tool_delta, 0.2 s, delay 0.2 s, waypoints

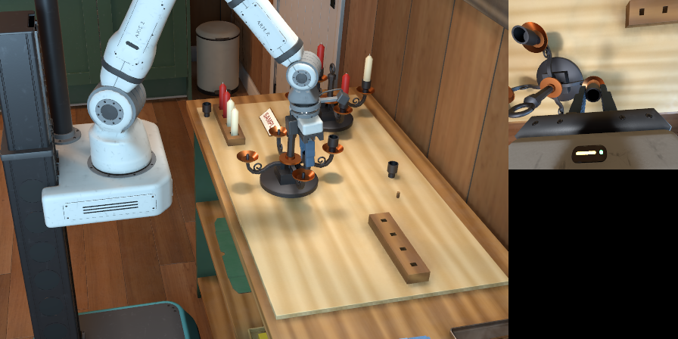R 147 848 1452, 10 99 2, 24 0 -97, 26. Base. Camera 998, 1 52 85, 100 -3 0

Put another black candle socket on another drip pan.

R493500505502500500494 B500500500
